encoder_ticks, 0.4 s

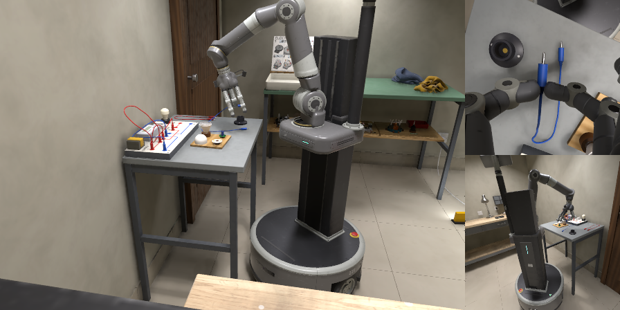R joints 24 10 -39 115 -28 83 -147, 209 -352 920, -27 12 -96, 46 89 -2, 4, tips 0 -15 158, 30 96 176, 0 12 160, -30 97 176. Torso joints 607. Base. Camera 1254 1045 1396, -54 -74 -39, -80 59 -1
2321,2167,1602,3361,1727,2987,374,4,0,-15,158,30,96,176,0,12,160,-30,97,176,607,0,0,2048

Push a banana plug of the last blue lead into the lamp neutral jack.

2267,2218,1559,3283,1749,3054,730,0,0,-6,153,30,95,176,0,-3,152,-30,95,176,607,0,0,2048
